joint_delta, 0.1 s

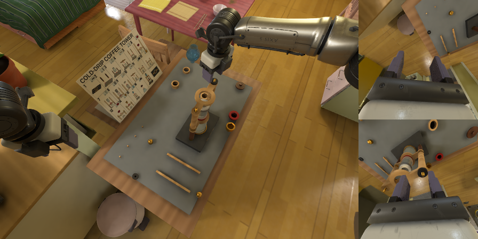R joints 100 37 -112 85 -81 75 -161, 600 -237 358, 0 -1 -100, 44 -90 1, 44. L joints 95 56 -92 122 93 -90 69, 435 239 416, 0 0 -100, 3 -100 0, 61. Torso joints 748. Base. Head -15 63. Camera 221 -16 837, 43 -11 -89, -25 -97 0

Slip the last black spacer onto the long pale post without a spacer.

R486455508487497496519500 B500500500 E501500
